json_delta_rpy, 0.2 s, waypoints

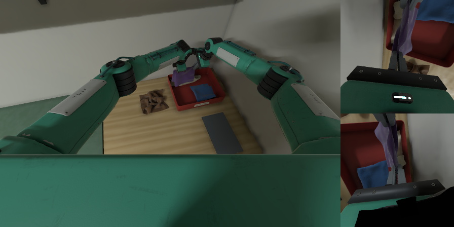R 829 -163 202, 28 30 -91, 91 23 36, 4. L 802 -54 200, 36 4 -93, -91 -22 -36, 4. Base. Head 0 60. Camera 125 -2 815, 50 0 -87, 0 -100 0

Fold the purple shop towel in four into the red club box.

{"right": {"position": {"x": 7.9, "y": 5.5, "z": -35.5}, "rotation": {"roll": 0.8, "pitch": -2.1, "yaw": 0.1}, "grip": 0.03}, "left": {"position": {"x": 8.6, "y": 5.7, "z": -35.9}, "rotation": {"roll": 0.7, "pitch": -2.1, "yaw": 0.2}, "grip": 0.02}, "base": {"forward": -0.2, "left": 0.2, "turn_left": 0.0}, "head": {"pan": 0.1, "tilt": 0.0}}
